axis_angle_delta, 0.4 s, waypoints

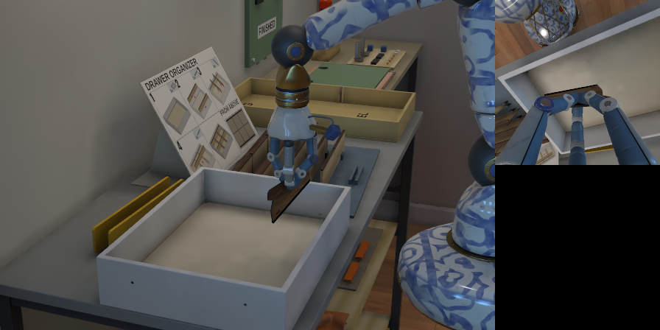R 437 53 159, -2 -2 -100, 90 43 -2, 0, tips 0 -5 145, 4 4 146, -9 5 145. Camera 368 1355 696, 11 -93 -36, -99 -12 0

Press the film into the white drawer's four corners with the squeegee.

position: 2.9 11.0 -3.0; rotation: 0.22 0.04 0.97 42.2; gripper: 4.6; thumb: 0.0 3.0 -2.4; index: -3.6 -2.2 -4.0; middle: 3.7 -2.1 -3.7
